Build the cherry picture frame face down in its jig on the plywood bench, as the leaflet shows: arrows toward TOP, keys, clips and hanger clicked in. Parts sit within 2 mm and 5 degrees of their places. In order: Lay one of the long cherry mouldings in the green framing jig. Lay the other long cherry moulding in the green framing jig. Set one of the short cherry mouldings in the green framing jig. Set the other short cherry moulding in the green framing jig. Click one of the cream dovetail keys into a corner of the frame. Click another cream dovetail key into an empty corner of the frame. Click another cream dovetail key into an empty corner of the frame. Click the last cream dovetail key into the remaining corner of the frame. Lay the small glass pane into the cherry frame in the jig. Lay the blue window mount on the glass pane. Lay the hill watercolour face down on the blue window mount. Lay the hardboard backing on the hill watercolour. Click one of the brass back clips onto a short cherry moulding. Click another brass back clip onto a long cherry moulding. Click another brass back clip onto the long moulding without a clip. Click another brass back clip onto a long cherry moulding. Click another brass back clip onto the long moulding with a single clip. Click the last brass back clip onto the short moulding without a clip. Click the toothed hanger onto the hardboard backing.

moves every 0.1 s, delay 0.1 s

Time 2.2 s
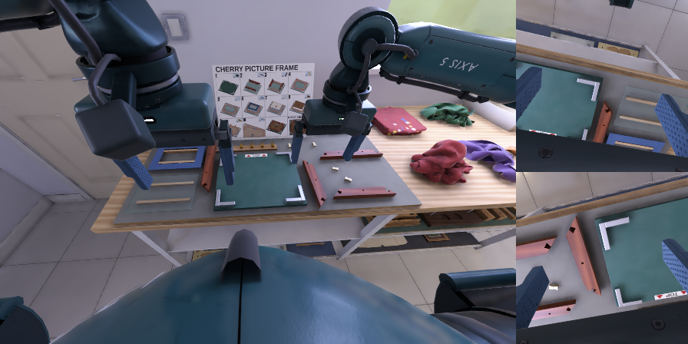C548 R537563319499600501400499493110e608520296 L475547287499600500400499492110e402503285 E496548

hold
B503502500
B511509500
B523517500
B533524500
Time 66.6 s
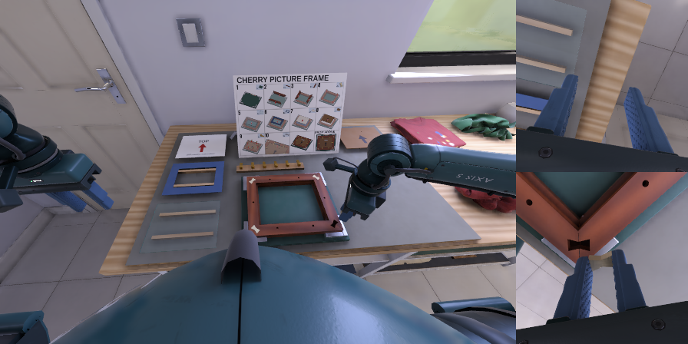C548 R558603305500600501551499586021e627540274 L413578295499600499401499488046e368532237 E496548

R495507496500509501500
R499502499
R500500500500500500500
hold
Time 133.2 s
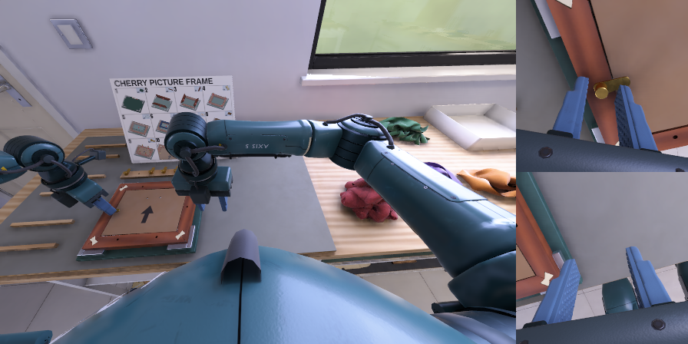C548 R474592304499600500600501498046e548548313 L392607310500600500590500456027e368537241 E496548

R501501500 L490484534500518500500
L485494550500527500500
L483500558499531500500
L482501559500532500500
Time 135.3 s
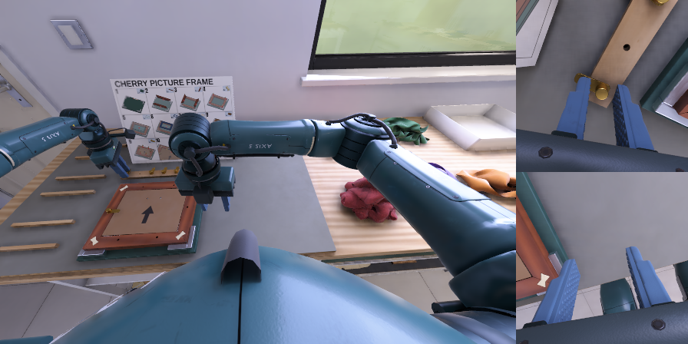C548 R475592304499600499600501498046e549547313 L380615351500600499533499406023e387544279 E496548

hold
hold
L500497500
L500483500500498500500
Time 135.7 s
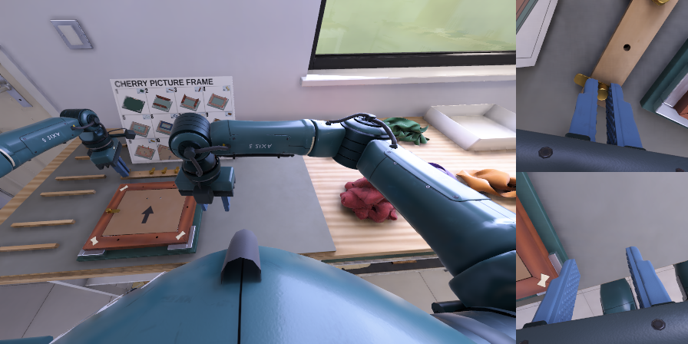C548 R475592304499600499600501498046e549547313 L379615351500600499533499406010e387544279 E496548

L501469499500494500500
L507470495500477500500
L513479491500458500500
L516490489499447500500
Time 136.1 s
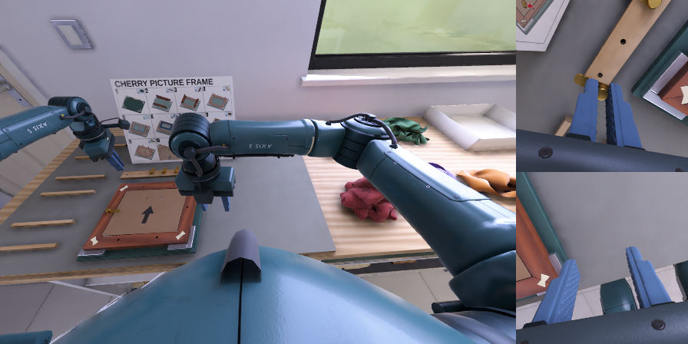C548 R475592304499600499600501498046e549547313 L381605350500600499547500412010e384539277 E496548

L516497488499443499500e492495489
L516500488500443500500e493495491
L516500488500442500500
L517500488500443500500
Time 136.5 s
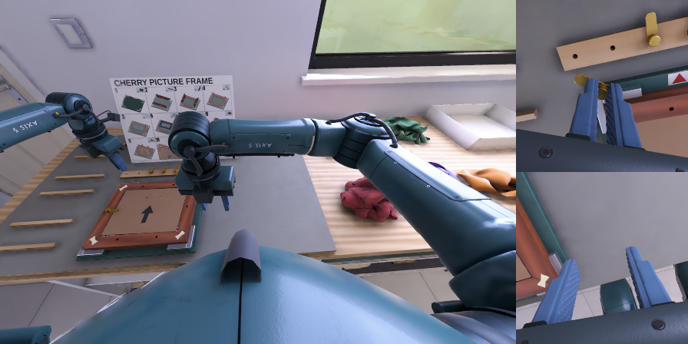C548 R475592304499600499600501498046e549547313 L387602345500600499596500474010e381537272 E496548

L517501488500443500500
L517500488500442500500
L517500488500442499500
L516500488500442500500
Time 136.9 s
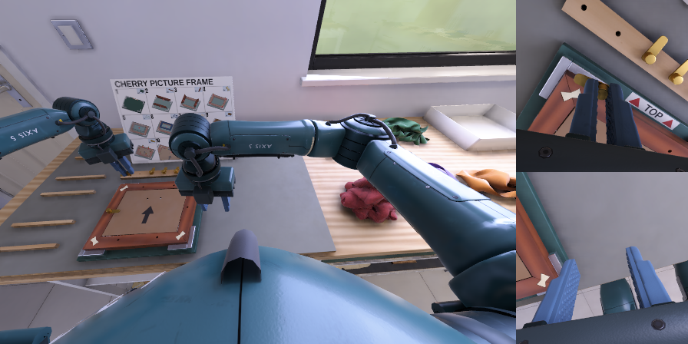C548 R475593304499600499600501498046e549547313 L395603340500600500584500555010e378537268 E496548

L516500488499442500500e497498495
L517500488500442500500e497496495
L516501489500444500500e498497497
L512506491500456500500
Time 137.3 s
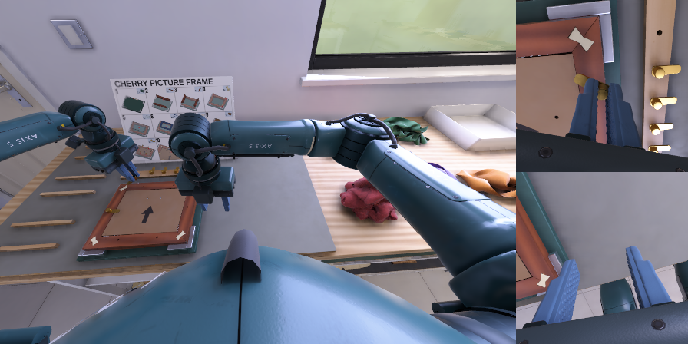C548 R475592304499600499600501498046e549547313 L402603335499600500514500599010e377536266 E496548

L508511494500470500500
L504509496500484500500
L502504499
hold
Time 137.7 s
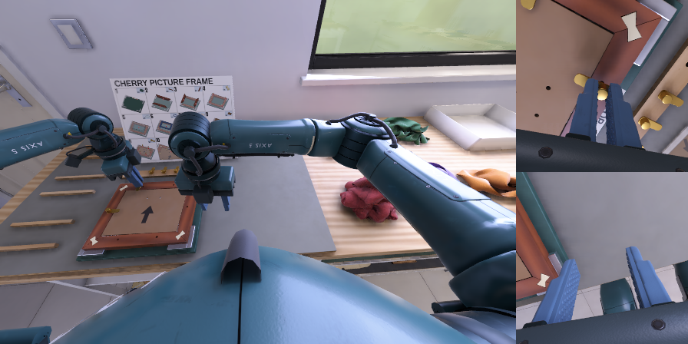C548 R475592304499600499600501498046e549547313 L406606332499600500467500594010e377537265 E496548

hold
L500501500
L500502500
L500503500499501500500
